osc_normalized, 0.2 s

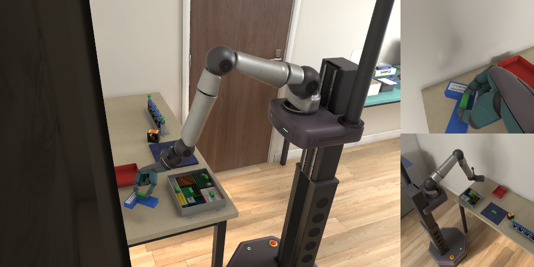R 682 25 965, 37 45 -82, 77 -64 -1, 14, tips 15 27 124, 15 67 125, 7 45 63, -10 42 56, -22 41 51. Base. Camera 763 1016 1801, -25 -83 -50, -96 27 3

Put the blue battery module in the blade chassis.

[-0.131, 0.011, 0.014, -0.002, -0.001, -0.375, 1.00, 0.000, 0.000, 0.000, 0.000, 0.000, 0.000, 0.000, 0.000, 0.000, 0.000, 0.000, 0.000, 0.000, 0.000, 0.000, 0.000, 0.000, 0.000]
